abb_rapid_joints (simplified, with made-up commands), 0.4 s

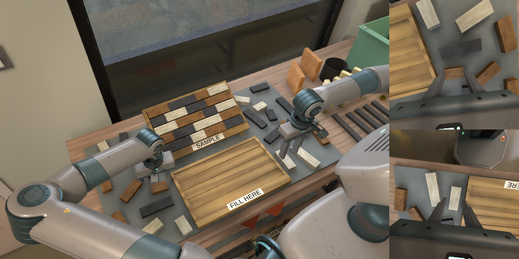R joints 87 54 -94 138 -97 87 -93, 418 -234 72, 0 0 -100, 4 100 0, 47. L joints 98 47 -114 116 86 -71 61, 533 247 33, 0 0 -100, 13 99 0, 58. Torso joints 638. Base. Camera 13 346 957, 58 -28 -77, -45 -89 -2
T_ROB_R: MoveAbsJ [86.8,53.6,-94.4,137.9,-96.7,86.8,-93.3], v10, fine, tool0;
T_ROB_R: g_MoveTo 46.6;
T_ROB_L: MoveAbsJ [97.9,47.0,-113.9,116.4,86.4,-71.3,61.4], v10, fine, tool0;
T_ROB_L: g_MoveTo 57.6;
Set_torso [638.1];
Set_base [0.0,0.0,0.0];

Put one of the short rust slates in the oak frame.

T_ROB_R: MoveAbsJ [87.0,53.6,-94.3,138.0,-96.4,86.9,-93.3], v10, fine, tool0;
T_ROB_L: MoveAbsJ [103.0,47.1,-112.7,119.4,91.1,-74.3,63.9], v150, fine, tool0;
T_ROB_L: g_MoveTo 47.6;
Set_torso [636.4];
Set_base [0.1,0.1,0.0];
